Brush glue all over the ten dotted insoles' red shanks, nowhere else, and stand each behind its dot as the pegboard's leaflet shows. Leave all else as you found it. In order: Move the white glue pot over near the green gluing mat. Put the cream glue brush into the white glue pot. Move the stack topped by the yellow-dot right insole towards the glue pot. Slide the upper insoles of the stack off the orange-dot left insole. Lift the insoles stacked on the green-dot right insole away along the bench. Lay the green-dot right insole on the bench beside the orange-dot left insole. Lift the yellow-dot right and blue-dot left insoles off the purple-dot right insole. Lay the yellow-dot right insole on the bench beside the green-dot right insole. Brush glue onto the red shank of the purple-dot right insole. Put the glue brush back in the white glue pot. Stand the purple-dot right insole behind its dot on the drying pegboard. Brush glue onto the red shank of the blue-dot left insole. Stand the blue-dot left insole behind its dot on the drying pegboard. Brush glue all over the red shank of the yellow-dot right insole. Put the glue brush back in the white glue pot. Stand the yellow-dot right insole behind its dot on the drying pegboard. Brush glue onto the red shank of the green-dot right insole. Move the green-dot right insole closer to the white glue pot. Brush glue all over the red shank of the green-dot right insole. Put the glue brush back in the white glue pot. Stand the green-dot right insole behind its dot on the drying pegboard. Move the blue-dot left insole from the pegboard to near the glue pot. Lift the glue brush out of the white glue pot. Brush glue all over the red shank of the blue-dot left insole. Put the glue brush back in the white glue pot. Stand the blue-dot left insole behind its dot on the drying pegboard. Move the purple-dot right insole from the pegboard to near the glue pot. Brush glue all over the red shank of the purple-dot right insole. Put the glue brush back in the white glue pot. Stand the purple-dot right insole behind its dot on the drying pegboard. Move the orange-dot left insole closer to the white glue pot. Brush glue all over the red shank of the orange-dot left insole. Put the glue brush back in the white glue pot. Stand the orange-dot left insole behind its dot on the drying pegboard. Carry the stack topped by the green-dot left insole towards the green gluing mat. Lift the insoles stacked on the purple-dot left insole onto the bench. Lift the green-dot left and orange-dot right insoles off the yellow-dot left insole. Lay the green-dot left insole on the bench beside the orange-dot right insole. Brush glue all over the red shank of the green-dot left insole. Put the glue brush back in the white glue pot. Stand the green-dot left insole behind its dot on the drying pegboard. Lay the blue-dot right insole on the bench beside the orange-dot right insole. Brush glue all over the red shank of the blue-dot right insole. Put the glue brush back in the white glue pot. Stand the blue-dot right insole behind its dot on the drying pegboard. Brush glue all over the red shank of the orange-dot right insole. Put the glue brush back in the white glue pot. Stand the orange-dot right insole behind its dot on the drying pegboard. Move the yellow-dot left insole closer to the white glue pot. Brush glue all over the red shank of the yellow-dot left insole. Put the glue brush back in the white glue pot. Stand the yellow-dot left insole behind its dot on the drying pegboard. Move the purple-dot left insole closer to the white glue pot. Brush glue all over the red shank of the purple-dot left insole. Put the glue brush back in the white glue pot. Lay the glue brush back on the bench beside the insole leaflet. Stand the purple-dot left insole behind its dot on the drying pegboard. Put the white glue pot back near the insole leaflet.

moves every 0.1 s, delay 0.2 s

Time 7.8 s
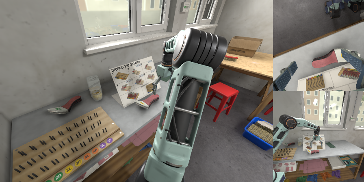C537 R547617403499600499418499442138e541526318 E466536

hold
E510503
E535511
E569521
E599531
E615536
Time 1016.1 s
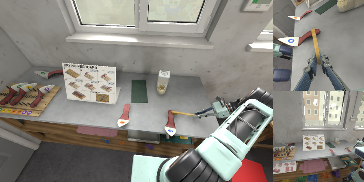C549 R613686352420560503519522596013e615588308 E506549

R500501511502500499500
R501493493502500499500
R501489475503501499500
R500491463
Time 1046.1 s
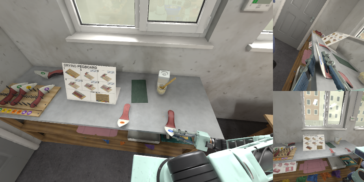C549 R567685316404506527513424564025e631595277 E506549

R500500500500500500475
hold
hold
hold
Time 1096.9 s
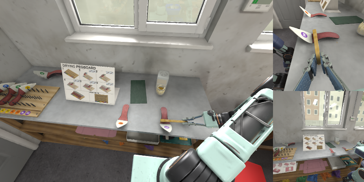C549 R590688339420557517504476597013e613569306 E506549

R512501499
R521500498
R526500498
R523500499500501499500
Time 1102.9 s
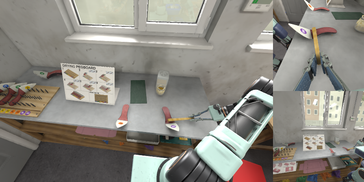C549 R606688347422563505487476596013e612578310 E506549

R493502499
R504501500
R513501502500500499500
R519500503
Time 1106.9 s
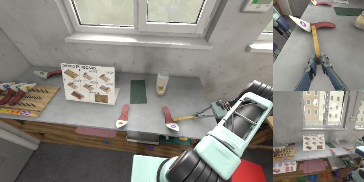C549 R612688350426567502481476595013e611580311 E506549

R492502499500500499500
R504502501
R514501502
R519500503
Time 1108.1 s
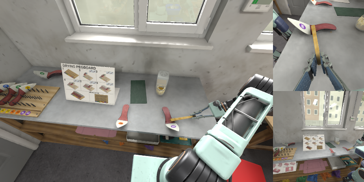C549 R608687349428569503481476595013e609574312 E506549

R513501502
R519500503500500499500
R522500504
R513500502
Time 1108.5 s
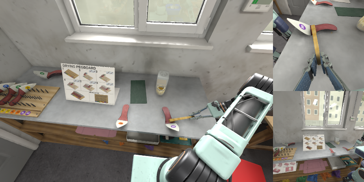C549 R607688349428569503481476595013e609575312 E506549

R496498499
R482496497
R477498496
R482501497
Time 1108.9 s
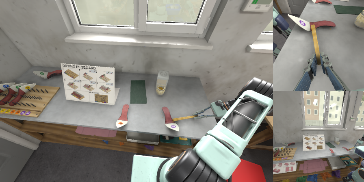C549 R612688350428569503481476595013e610578312 E506549

R493503499500500500500
R504502501500500499500
R513501502
R519500503
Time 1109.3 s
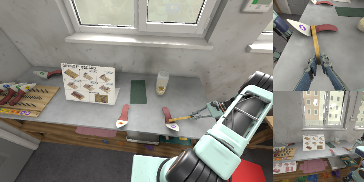C549 R605688349428570503481476595013e608572313 E506549

R522501502
R513497506501500499500
R494490516502501500500
R481485526498501499500
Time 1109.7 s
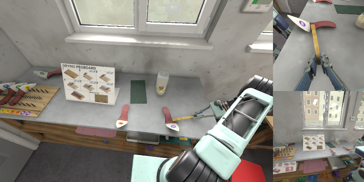C549 R612688350429570503480476595013e610577312 E506549

R479489531488500497500
R483494527485499497500
R491498514491499499500
hold
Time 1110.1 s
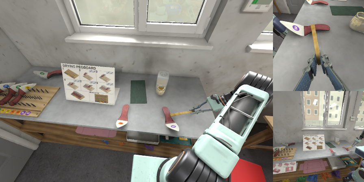C549 R607683360431572499481482597013e605575318 E506549

hold
hold
R495501509491501499500
R491503517483501497500
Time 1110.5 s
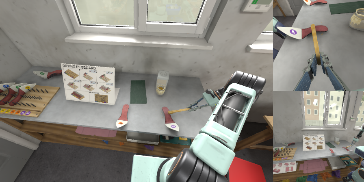C549 R605683363432573493480490597013e602578321 E506549

R488505521479499496500
R490504516483500497500
R494504509492500498500
R498504507497500499500
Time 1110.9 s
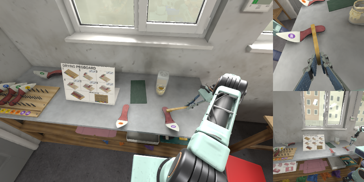C549 R603684368434573481480508598013e597590327 E506549

R499504511
R498504511499500500500e499553491
R498502505e499542491
Re500519495
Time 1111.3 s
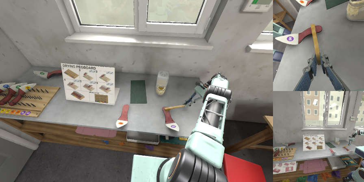C549 R600685374436572472480520596013e595606327 E506549

R500500500500501500500
hold
hold
hold
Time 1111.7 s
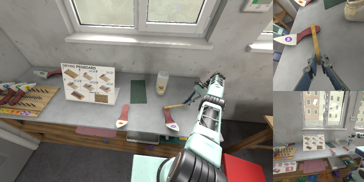C549 R600686375436572471481521596013e594617325 E506549

hold
R503500500503500501500e502469507
R504500495505500501500e504440510
R503499488505501500500e502437506
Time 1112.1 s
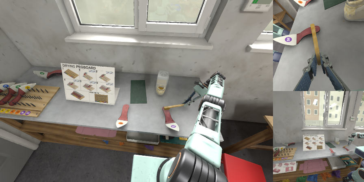C549 R600686375436572471481521596013e594617325 E506549

R502499487505501500500
R502498489505500500500
R502499490505500500500
R502499490505500501500
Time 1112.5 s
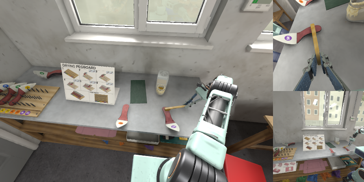C549 R601685371435573478482514597013e596593327 E506549

R502499490505500501500
R502500490505501501500
R502500490505501501500
R503499490505500501500
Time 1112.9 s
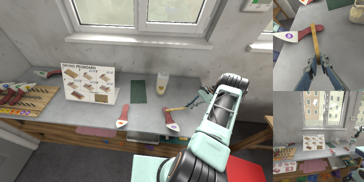C549 R602685367434573484482505598013e597584326 E506549

R502499490505500501500
R502499490505501501500
R494499491504501500500
R480498494502500500500
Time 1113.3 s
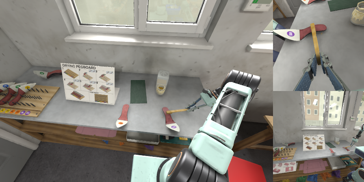C549 R603685362433573490483497598013e600577322 E506549

R479499497
R491501499
R508502501499500500500
R521503503500500499500
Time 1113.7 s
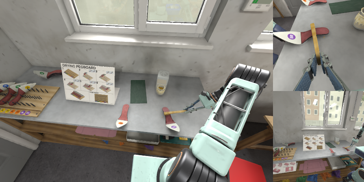C549 R597684359433574494484493598013e599570321 E506549

R528504504
R529504504
R514501501
R489495498
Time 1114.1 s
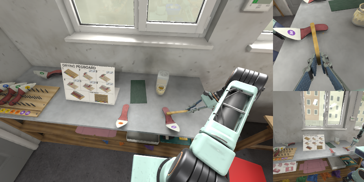C549 R604685361433574493483494598013e601576321 E506549

R473493497
R469495496
R478499497
R492502499500500500500
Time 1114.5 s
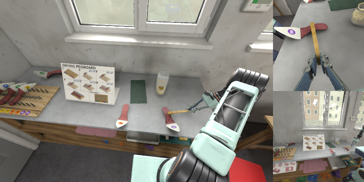C549 R602684360434575494484493598013e600573321 E506549

R507503501500500499500
R520503503
R528503504
R530504504
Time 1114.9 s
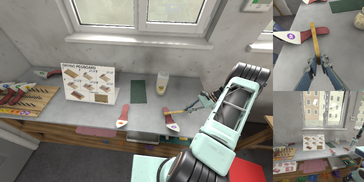C549 R598685359434575494483494598013e598570321 E506549

R514501502
R489496498500500499500
R473494496
R469495496
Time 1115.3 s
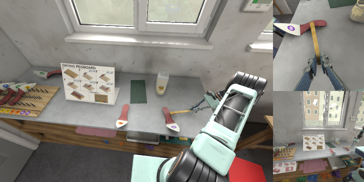C549 R608686361434575494484494598013e602578320 E506549

R478499497
R491501499500500500500
R507502501
R521503503
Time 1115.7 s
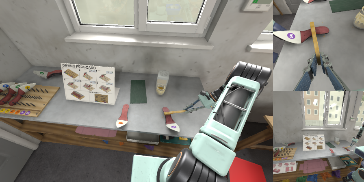C549 R598684359435576494483494598013e597568321 E506549

R528504504500500500500
R529504504500500499500
R514500502
R490496498
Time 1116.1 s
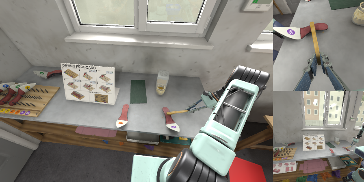C549 R602685360435576494483494598013e600574321 E506549

R473494497
R468496496
R478499497500500500500
R491501499
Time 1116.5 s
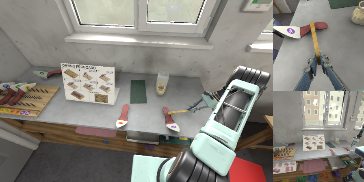C549 R602684360436577494484494598013e599571321 E506549

R507502501500500500500
R520503503
R528503503
R530503504500500499500
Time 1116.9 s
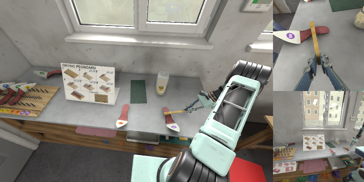C549 R597684360436577494483494598013e597568321 E506549

R514501502
R490496498
R473494497
R468496496
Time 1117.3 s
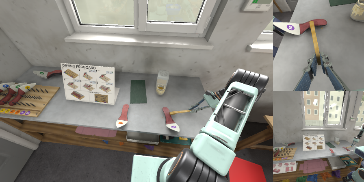C549 R608686361437577494483494598013e601575320 E506549

R477499497500500500500
R492501499
R508502501500500500500
R520503502
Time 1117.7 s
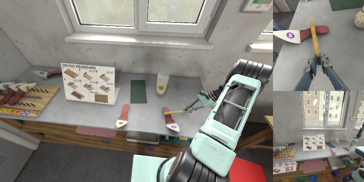C549 R597684359438578494483494598013e596565321 E506549

R528503504
R530504504
R514501502
R490496499
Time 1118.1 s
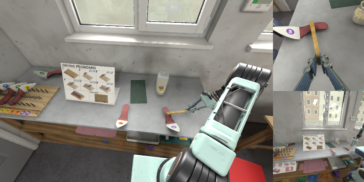C549 R604685361438578494483494598013e599571321 E506549

R473494497
R468496495500500499500
R478499496
R492501499500500499500
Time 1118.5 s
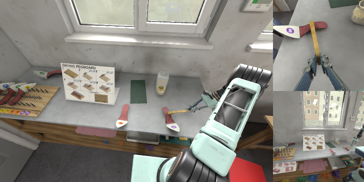C549 R602684360438578495484494598013e599569321 E506549

R507502501
R520503503
R528504504500500500500
R530504504
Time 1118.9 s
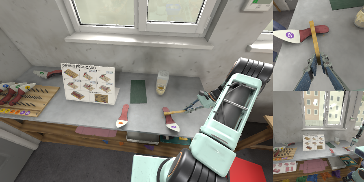C549 R598684360439579495484494598013e596565321 E506549

R514500502
R490496499
R473494497
R468495496
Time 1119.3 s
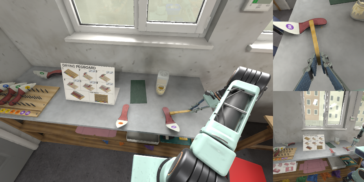C549 R608685361439579495483494598013e600573320 E506549

R477499496
R492501498500500499500
R508502501
R520503503
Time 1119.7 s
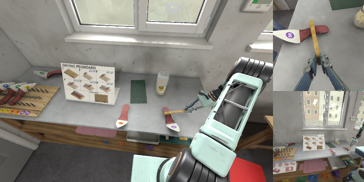C549 R597684359440580495484494598013e596563321 E506549

R527504503
R530504502500500499500
R515499508494499498500
R492493518485499497500
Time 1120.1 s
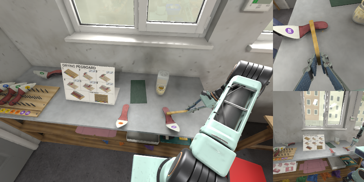C549 R602685360440580495483494598013e598568321 E506549

R480494527481498497500
R481500531483498497500
R489504521490499498500
R495503509
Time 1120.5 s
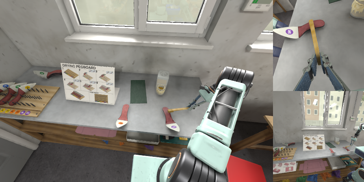C549 R604683368444580480482512598013e594579327 E506549

R499501501500500501500
R500500500
hold
hold
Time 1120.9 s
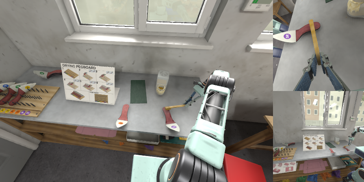C549 R601684373445579472481521596013e591590331 E506549

R500502501499500500500
R500505504498500499500
R492504503
R480501499
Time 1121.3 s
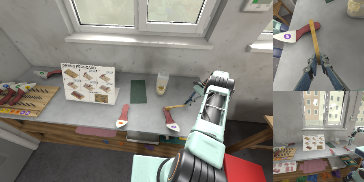C549 R601685373445578471480522596013e591592331 E506549

R480499497
R492500499
R508502501
R520503503500500500500
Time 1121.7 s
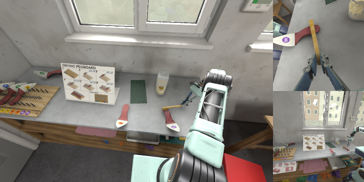C549 R595686373446579470481523595013e588587332 E506549

R522503503
R518503502
R514502502500500499500
R514502502
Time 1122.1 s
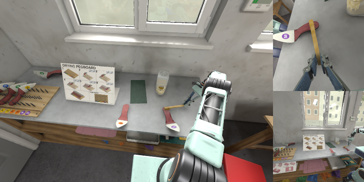C549 R601686374446579470480523595013e591596331 E506549

R509502501e505538489
R499500500e498497501
R491497500
R488496499
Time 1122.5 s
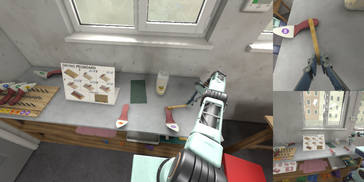C549 R606687375447579470481523595013e594611327 E506549

R487496498
R483496498
R476497497
R480499497
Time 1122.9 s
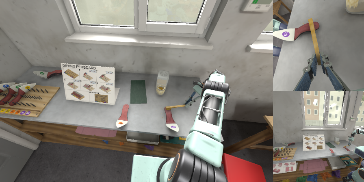C549 R602686374447579470481523595013e590596331 E506549

R492501499
R508503501500500499500
R520503503
R524503503
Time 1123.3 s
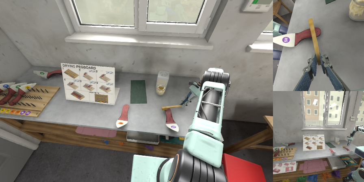C549 R595686373447579470481523595013e586586333 E506549

R524503503
R520503502
R505500500
R489497498
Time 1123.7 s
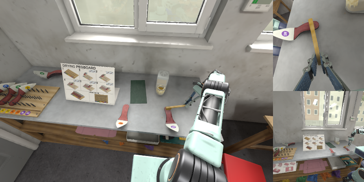C549 R604687375448580470481523595013e591599330 E506549

R480494499501499499500
R475496497500499499500
R474497496
R484499497
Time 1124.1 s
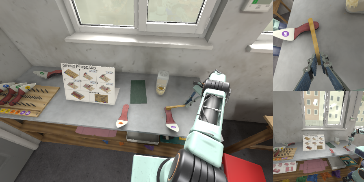C549 R602686374448580471481523596013e590594331 E506549

R499501500500500499500
R513503502
R522503503
R527504504500500500500
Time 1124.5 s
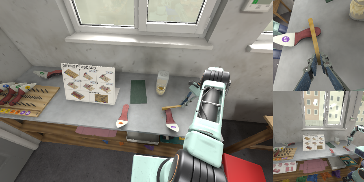C549 R595686373449581470481523595013e585585333 E506549

R526504504
R507500500
R486495498
R473493497
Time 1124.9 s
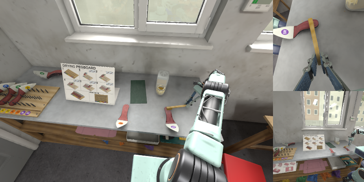C549 R605687375449581470480523595013e592601330 E506549

R470496496500499499500
R480499497
R494501499
R509503501500500500500
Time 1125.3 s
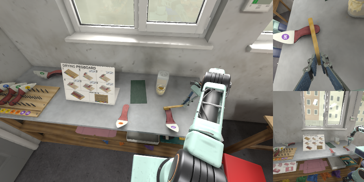C549 R596686373449581470481523595013e586585333 E506549

R521503503
R527503504500500499500
R528504504
R511501502
